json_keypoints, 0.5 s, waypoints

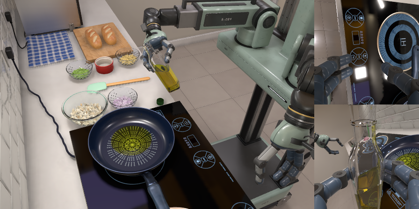R 587 -3 267, 26 94 -21, 80 -33 -49, 40, tips 0 -28 145, 12 29 146, -12 29 146. L 508 489 235, 34 24 -91, 94 -14 32, 46, tips 0 32 145, 12 -32 147, -12 -31 147. Camera 896 707 791, -29 -67 -68, -92 38 1
{"right": {"points": [555.6, -115.7, 293.1, 562.4, 7.3, 282.3, 610.7, -12.7, 252.6], "thumb": [0.0, -28.5, 144.6], "index": [11.5, 28.7, 146.4], "middle": [-11.5, 28.8, 146.3]}, "left": {"points": [466.7, 460.3, 343.6, 538.9, 484.2, 245.0, 476.5, 493.8, 224.1], "thumb": [0.0, 32.5, 145.4], "index": [11.5, -31.6, 146.8], "middle": [-11.5, -30.6, 146.7]}}

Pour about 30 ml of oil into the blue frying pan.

{"right": {"points": [503.8, -227.4, 296.0, 530.3, -111.2, 269.6, 570.8, -130.6, 263.6], "thumb": [0.0, 6.1, 128.6], "index": [11.5, -1.3, 135.5], "middle": [-11.5, -1.3, 135.4]}, "left": {"points": [466.5, 460.1, 343.8, 538.8, 484.1, 245.2, 476.3, 493.7, 224.2], "thumb": [0.0, 33.3, 145.3], "index": [11.5, -31.9, 146.7], "middle": [-11.5, -31.2, 146.6]}}
